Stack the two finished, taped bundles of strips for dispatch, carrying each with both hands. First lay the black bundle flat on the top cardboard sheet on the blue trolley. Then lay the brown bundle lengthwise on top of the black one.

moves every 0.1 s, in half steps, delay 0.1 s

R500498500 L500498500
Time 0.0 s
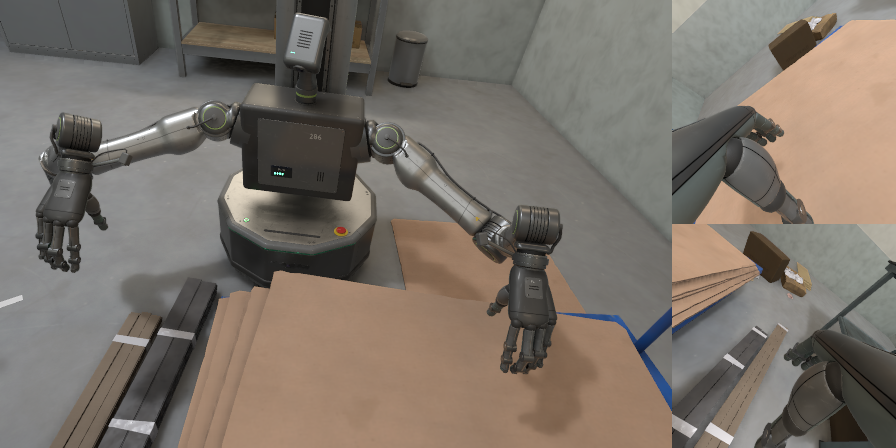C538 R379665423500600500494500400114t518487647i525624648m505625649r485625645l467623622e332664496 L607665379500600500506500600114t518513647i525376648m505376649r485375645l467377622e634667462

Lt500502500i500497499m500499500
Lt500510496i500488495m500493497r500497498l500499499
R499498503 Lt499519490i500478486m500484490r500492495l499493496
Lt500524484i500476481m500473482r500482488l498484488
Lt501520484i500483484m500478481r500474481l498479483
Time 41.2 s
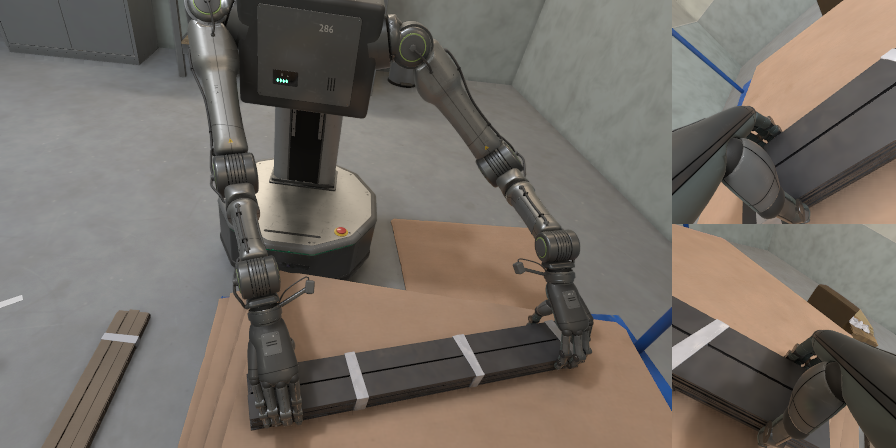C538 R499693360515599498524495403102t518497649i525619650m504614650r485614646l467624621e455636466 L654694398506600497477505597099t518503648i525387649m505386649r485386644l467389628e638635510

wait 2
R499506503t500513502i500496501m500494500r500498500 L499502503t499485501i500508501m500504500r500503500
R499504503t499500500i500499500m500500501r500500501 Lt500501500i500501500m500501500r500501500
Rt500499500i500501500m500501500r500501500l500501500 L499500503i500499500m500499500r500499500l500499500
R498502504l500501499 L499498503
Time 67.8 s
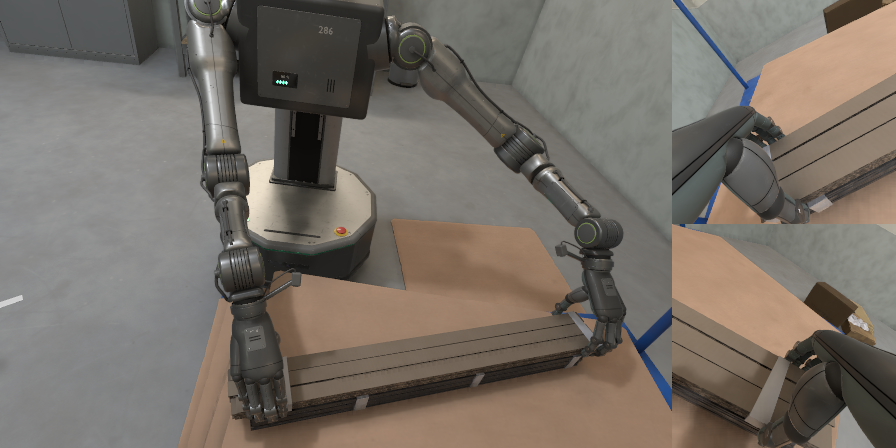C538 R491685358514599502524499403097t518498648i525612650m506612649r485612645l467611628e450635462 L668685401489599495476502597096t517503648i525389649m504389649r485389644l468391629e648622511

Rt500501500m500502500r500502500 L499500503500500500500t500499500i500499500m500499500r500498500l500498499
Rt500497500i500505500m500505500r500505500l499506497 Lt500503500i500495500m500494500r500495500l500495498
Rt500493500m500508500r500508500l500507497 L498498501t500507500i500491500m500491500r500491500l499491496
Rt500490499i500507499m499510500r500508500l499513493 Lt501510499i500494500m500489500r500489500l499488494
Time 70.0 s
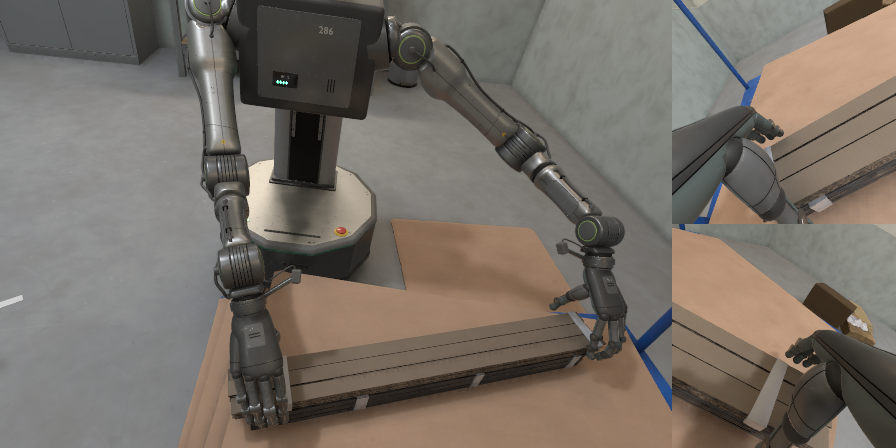C538 R491682358514599502524498403114t518482644i525629645m505629646r485631642l467628619e450636463 L668682401489599495476502597114t518518645i524376648m504371647r485369642l466372619e649621512

R488368508494496499500 L498376511498504497500
R479364519494496499500 L494370516498506497500
R468368531494496499500 L489370522
R453400551497498499500 L482400534
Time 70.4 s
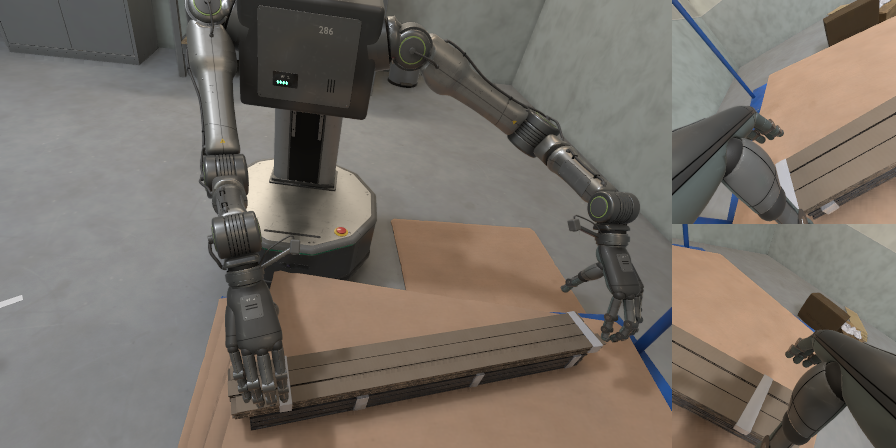C538 R490663359515599499525495403114t518482644i525629645m505629646r485631642l467628619e449635462 L668664402491599494478504597114t518518645i524376648m504371647r485369642l466372619e656608516

R436450573504502499500 L474444544499498503500
R427488585510504500500 L472478548501496504500
R432498582 L474486547502494506500
R447492568507502500500 L480482538503496505500
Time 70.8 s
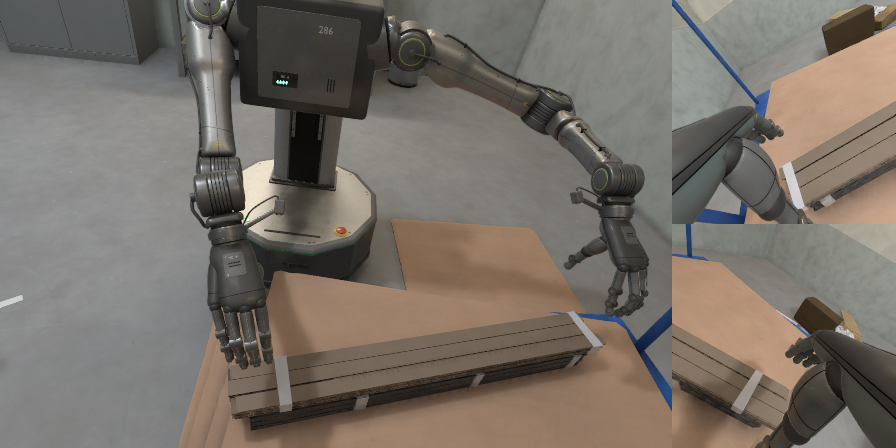C538 R481651369515599498525495403114t518482644i525629645m505629646r485631642l467628619e445640465 L664652409490599493478504597114t518518645i524376648m504371647r485369642l466372619e662595523

R460492549 L485484527
R475496531 L490492517
R487502516504500502500
hold
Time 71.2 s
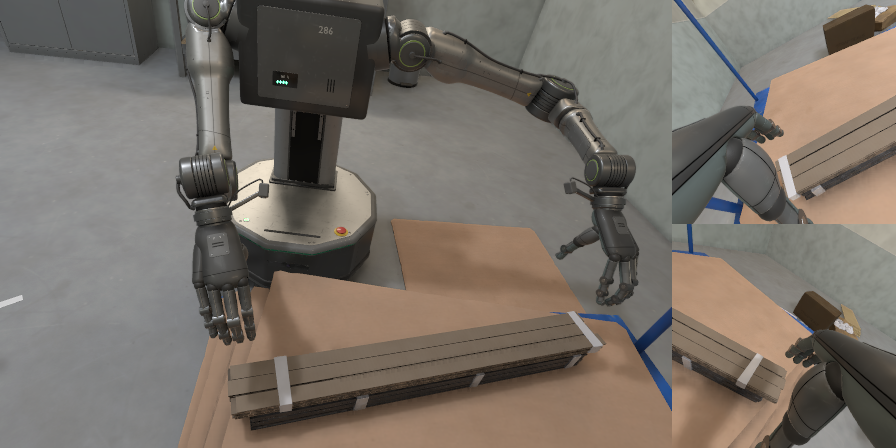C538 R473650378515599501524497403114t518482644i525629645m505629646r485631642l467628619e441645470 L662650414489599495476503597114t518518645i524376648m504371647r485369642l466372619e664589527

hold
R498498501500500500500
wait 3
L499494503
L498492504
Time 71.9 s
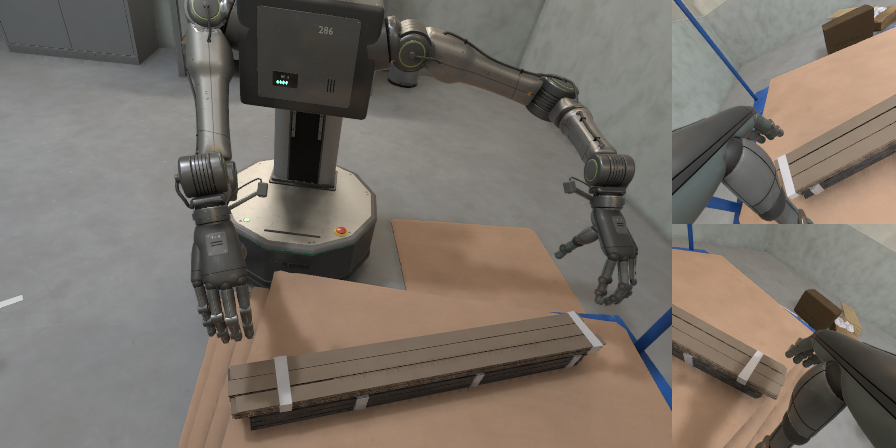C538 R473650379514599502524498403114t518482644i525629645m505629646r485631642l467628619e441646470 L661650414488599495476502597114t518518645i524376648m504371647r485369642l466372619e664588527

hold
hold
hold
hold
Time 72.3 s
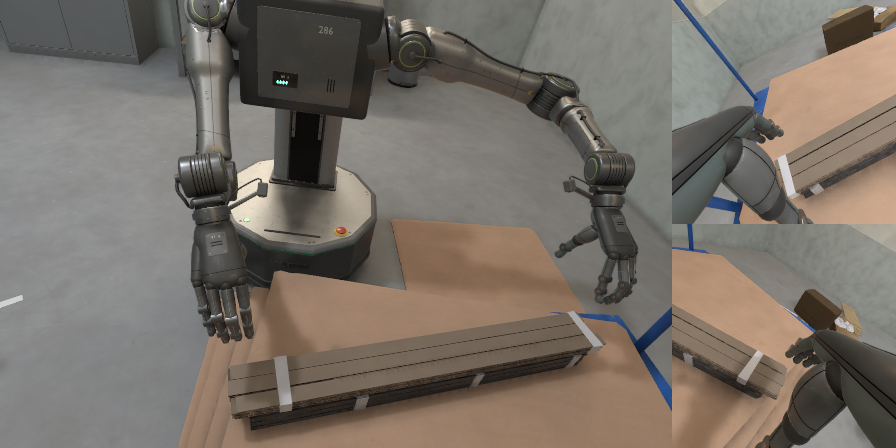C538 R473650379514599502524498403114t518482644i525629645m505629646r485631642l467628619e441646470 L661649414488599495476502597114t518518645i524376648m504371647r485369642l466372619e664587528

hold
hold
hold
hold
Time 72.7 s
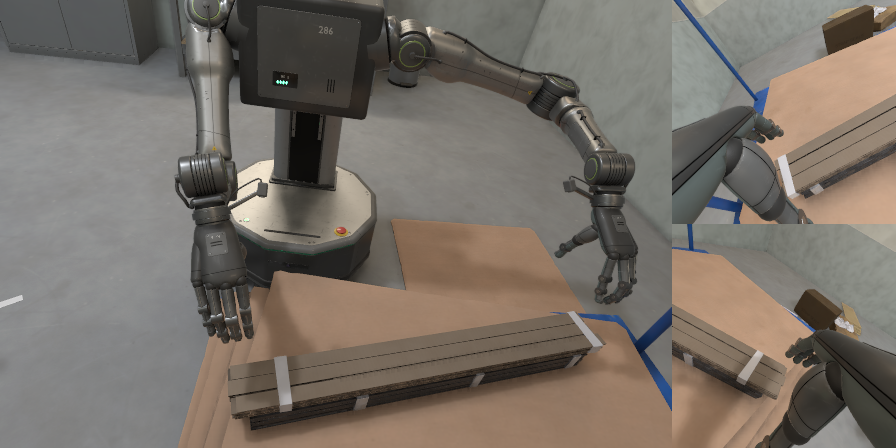C538 R473650379514599502524498403114t518482644i525629645m505629646r485631642l467628619e441646470 L661649414488599495476502597114t518518645i524376648m504370647r485369642l466372619e664587528

hold
hold
hold
hold
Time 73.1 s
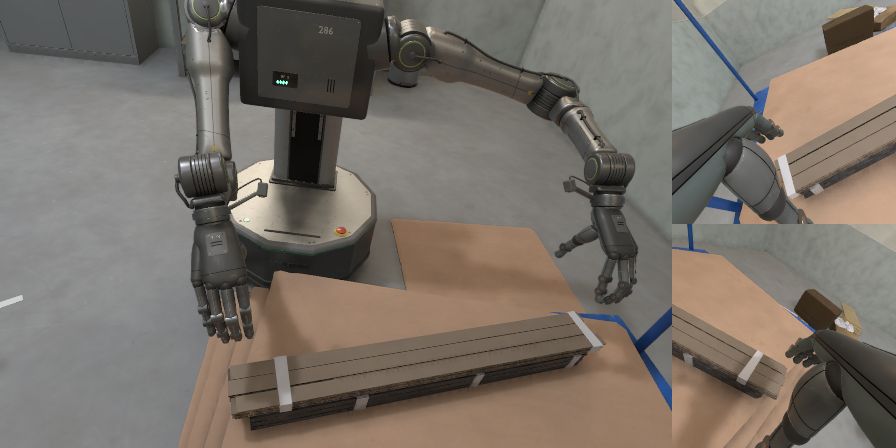C538 R473650379514599502524498403114t518482644i525629645m505629646r485631642l467628619e441646470 L661649414488599495476502597114t518518645i524376648m504371647r485369642l466372619e664587528

done
